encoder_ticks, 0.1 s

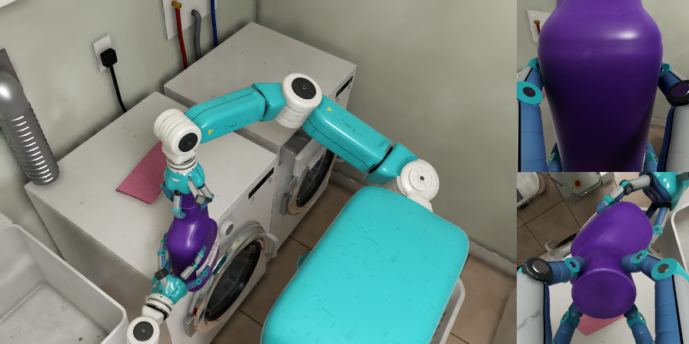R joints 111 23 -71 72 -70 99 -122, 431 26 1173, -2 0 -100, 96 30 -2, 50, tips 0 -31 123, 32 0 123, 0 33 123, -32 0 122. L joints 27 50 -43 115 -47 21 -123, 415 69 1021, 26 -96 0, -68 -18 71, 112, tips 0 60 125, 66 0 125, 0 -65 124, -66 0 124. Torso joints 479. Camera -22 452 1983, 35 -55 -76, -82 -57 4
3312,2305,1239,2870,1254,3173,661,50,0,-31,123,32,0,123,0,33,123,-32,0,122,2350,2613,1558,3360,1511,2283,646,112,0,60,125,66,0,125,0,-65,124,-66,0,124,479

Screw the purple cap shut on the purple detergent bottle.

3338,2313,1198,2876,1288,3142,940,36,0,-4,110,-4,2,104,0,-5,103,4,2,104,2338,2601,1572,3361,1517,2289,632,97,0,32,124,20,0,125,0,-18,122,-19,0,123,479
